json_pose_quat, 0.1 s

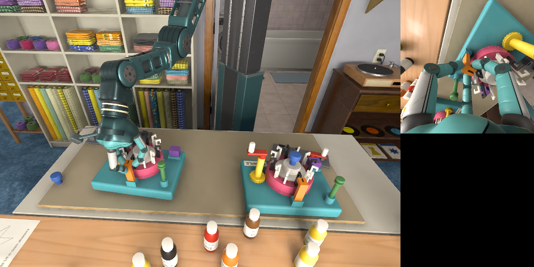R 536 355 133, -2 -2 -100, -62 -78 3, 22, tips 0 -17 150, 18 10 151, -17 10 150. Base. Camera 570 830 559, -39 -70 -59, -87 49 0
{"arm": {"position": [0.536, 0.355, 0.133], "rotation": [0.012, 0.944, -0.330, -0.008], "gripper": 0.022, "thumb": [0.000, -0.017, 0.150], "index": [0.018, 0.010, 0.151], "middle": [-0.017, 0.010, 0.150]}, "base": [0.000, 0.000, 0.000]}

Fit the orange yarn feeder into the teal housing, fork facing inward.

{"arm": {"position": [0.535, 0.356, 0.153], "gripper": 0.021, "index": [0.018, 0.010, 0.150], "middle": [-0.017, 0.009, 0.150]}}
